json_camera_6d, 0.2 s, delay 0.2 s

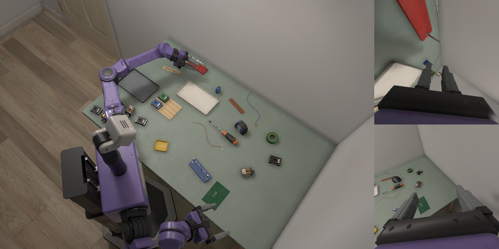R 111 340 1018, 76 -2 65, 41 79 -46, 94. L 49 -338 1657, 88 37 31, 48 -59 -65, 27. Base. Camera 1415, 1 -46 -89
{"right": {"position": [0.111, 0.340, 1.018], "rotation": [0.499, -0.617, -0.609, 0.410, 0.787, -0.461], "gripper": 0.094}, "left": {"position": [0.049, -0.338, 1.657], "rotation": [0.056, -0.715, 0.696, 0.475, -0.594, -0.649], "gripper": 0.027}, "base": [0.000, 0.000, 0.000]}

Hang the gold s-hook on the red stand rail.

{"right": {"position": [0.111, 0.341, 1.018], "rotation": [0.500, -0.616, -0.608, 0.409, 0.787, -0.461], "gripper": 0.094}, "left": {"position": [0.048, -0.381, 1.697], "rotation": [-0.066, -0.548, 0.834, 0.396, -0.781, -0.482], "gripper": 0.025}, "base": [0.000, 0.000, 0.000]}
